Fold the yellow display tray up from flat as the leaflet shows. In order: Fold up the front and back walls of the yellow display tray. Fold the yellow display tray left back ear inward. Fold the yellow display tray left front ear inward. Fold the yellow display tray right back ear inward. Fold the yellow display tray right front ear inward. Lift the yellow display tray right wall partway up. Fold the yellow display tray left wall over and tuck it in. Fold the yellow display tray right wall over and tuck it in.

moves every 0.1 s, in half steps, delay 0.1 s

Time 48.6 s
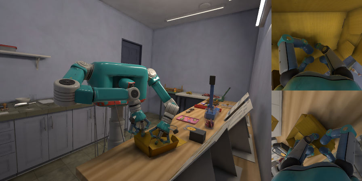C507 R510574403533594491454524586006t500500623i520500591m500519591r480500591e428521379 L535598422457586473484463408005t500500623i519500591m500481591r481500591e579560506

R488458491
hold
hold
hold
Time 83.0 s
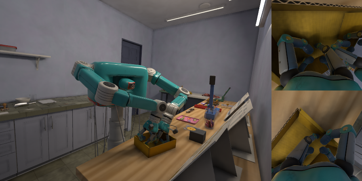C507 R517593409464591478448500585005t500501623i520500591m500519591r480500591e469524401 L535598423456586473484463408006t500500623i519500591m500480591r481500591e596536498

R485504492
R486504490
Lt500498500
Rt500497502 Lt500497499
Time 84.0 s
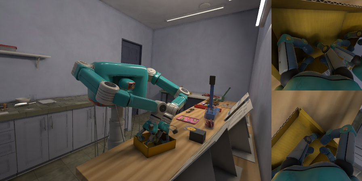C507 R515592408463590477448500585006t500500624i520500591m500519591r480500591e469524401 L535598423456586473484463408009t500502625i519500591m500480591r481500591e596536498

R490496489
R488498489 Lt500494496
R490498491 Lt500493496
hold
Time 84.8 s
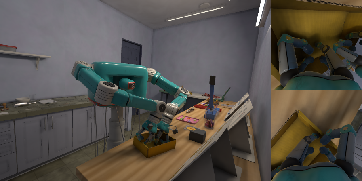C507 R514592408463590477448500585006t500499623i520500591m500519591r480500591e468524400 L535598423456585473484463409008t500502624i519500591m500480591r481500591e596536498

Rt500498501 Lt500491495
Lt500491495
R499504496
R500510498 L506516508
R498508500 Lt500492495
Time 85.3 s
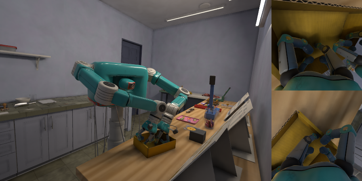C507 R515593407462590477448500585006t500500623i520500591m500519591r480500591e468524400 L535598422456586473485463408006t500500623i519500591m500480591r481500591e596536498

R495502497
R491498494
R489498493
hold
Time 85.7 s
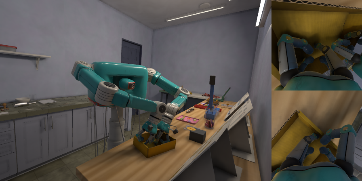C507 R514593407462590477448500585006t500500623i520500591m500519591r480500591e467524399 L535598422456586472485463409006t500500623i519500591m500480591r481500591e596536497

hold
hold
R495502497
R497506497500500500500 Lt500493496
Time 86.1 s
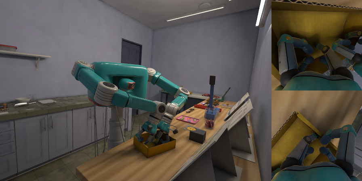C507 R514593407463590477448500585006t500500623i520500591m500519591r480500591e467524399 L535598422456586473485463409006t500500623i519500591m500480591r481500591e596536497

R497512497t500498502
R495518497
R495518497
R495520497i499500501
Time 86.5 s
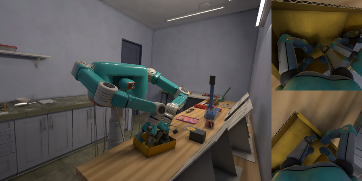C507 R514595407463590477448500585005t500501623i521500588m500519591r480500591e467525400 L535598423456586472485463409006t500500623i519500591m500480591r481500591e596536497

Ri498500503
R495516497t500496502i498500505
hold
Rt500495502i498500506
R496514499i498500507 L504516507
R501500502503500497500 L499512504
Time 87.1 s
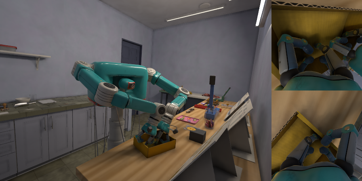C507 R514595407463590476448500585005t500501623i521500587m500519591r480500591e468525401 L535598423456586472485463409006t500500623i519500591m500480591r481500591e596536498

R509482506506500491500i497500508 L494504501
R514462510512500482500t500499500i497500506 L493470502
R514446512516500475500t500502499i498500501 L499432506
R508442508517500471500t500503499i500500497 L505414505499498498500t500503502
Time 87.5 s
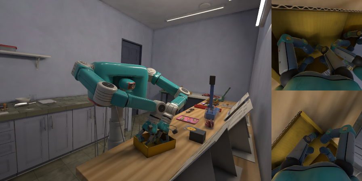C507 R517590408470594482448500585009t500497624i519500595m500519591r480500591e464522395 L535594422457587474484465408000t500494620i519500591m500480591r481500591e597533496

R503448505515500471500 L506424510497498495500t500506503
R498454501511500470500 L511436513496496493500t500506503
R493458502506500468500i501500499 L518444519494492492500t500504502
R487458503504498468500 L524448526492490490500
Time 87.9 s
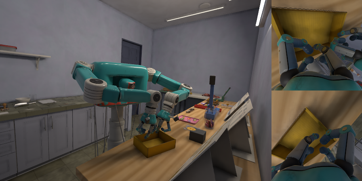C507 R517580409493599492448503585006t500500624i519500591m500519591r480500591e452520387 L537579424461587471486463408005t500499622i519500591m500480591r481500591e602525499

R481460502503498470500 L528452536490492489500
R475464500503500470500 L535458541491492487500
R471468499504500468500 L541466545493490488500e527462552
R465470500504498468500 L546474550492492490500
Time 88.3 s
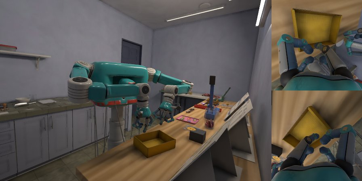C507 R514572409516598494449514585006t500500624i520500591m500519591r480500591e437520381 L545569432471588462489458410006t500500623i519500591m500480591r481500591e607517509

R461472499502498467500 L546480550492492490500
R455476497502498467500 L529490534
R453480497503498470500
R470488497502500482500
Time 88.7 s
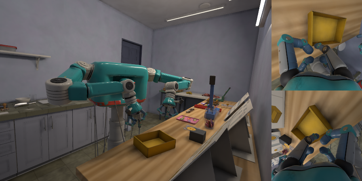C507 R506567409540592496453524585006t500500624i520500591m500519591r480500591e417522379 L553566440478588457491454412006t500500623i519500591m500480591r481500591e610514519

hold
hold
hold
hold
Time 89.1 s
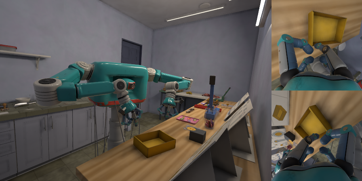C507 R504566409545589497454526585006t500500624i520500591m500519591r480500591e415522379 L553566440478588457490455411006t500500623i519500591m500480591r481500591e610514518

hold
hold
hold
hold
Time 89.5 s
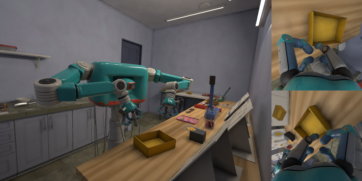C507 R503566409544590497454526585006t500500624i520500591m500519591r480500591e415522379 L552566440478588457490455411006t500500623i519500591m500480591r481500591e610514518

hold
hold
hold
hold
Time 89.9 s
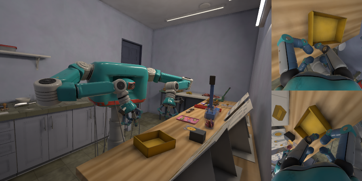C507 R503566408544590497454526585006t500500624i520500591m500519591r480500591e415522379 L552566440478588457490455411006t500500623i519500591m500480591r481500591e610514518

hold
hold
hold
hold
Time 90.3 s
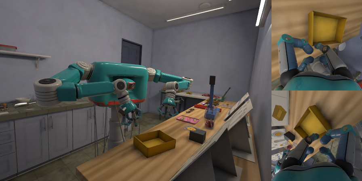C507 R503566408544590497454526585006t500500624i520500591m500519591r480500591e415522379 L552566440478588457490455411006t500500623i519500591m500480591r481500591e610514518

done
